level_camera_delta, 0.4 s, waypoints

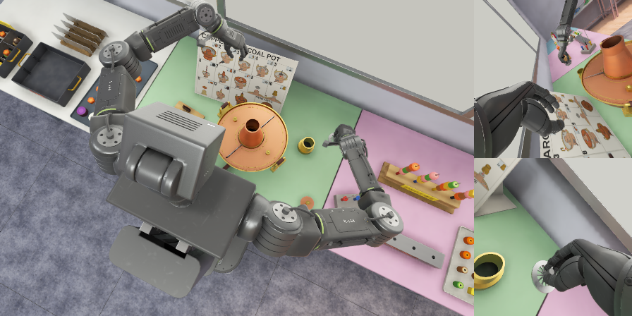R 402 1083 379, 1 100 0, 29 -1 96, 4, tips 13 29 104, 20 46 106, 5 46 105, -8 35 49, -18 34 43. L -4 894 627, 9 100 -2, -97 9 24, 21, tips 13 -23 105, 20 -56 106, 5 -56 105, -9 -34 55, -18 -33 50. Base. Camera 1228, 0 96 26, 100 0 0

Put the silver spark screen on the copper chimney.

R439398499500453500496t501511496i499495498m500495498r500501498l500501499 L500500500500500500501t500501500i500500500m500500500r500500499l500500500 B500500500
